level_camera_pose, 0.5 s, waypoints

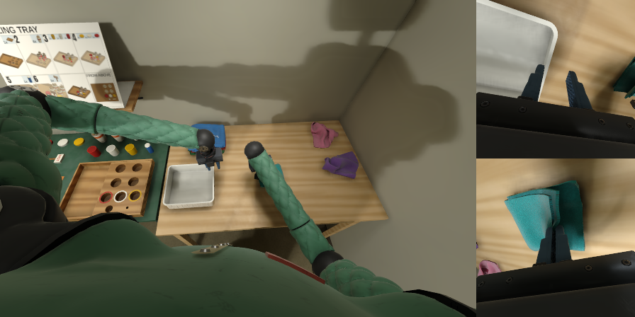R 143 839 465, 35 94 3, -93 35 -8, 3. L -117 770 455, 8 100 1, 99 -8 14, 36. Base. Camera 1678, 0 84 55, 100 0 0
R536710366535594503407535492003 L471692364508600501599492514036 B500500500

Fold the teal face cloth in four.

R534717366541591503409541493002 L468692364509600502599491511036
